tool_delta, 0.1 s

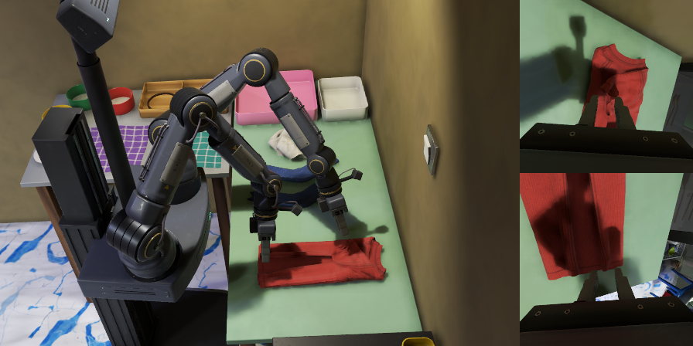R -61 1295 1045, -6 92 -38, 9 -37 -92, 28. L 168 1291 1128, 27 89 -36, 14 -40 -90, 28. Base. Camera 1368, -4 68 73, 100 6 0

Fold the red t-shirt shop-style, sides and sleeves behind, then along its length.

R519513496506505489500 L509502497504497517503 B500500500
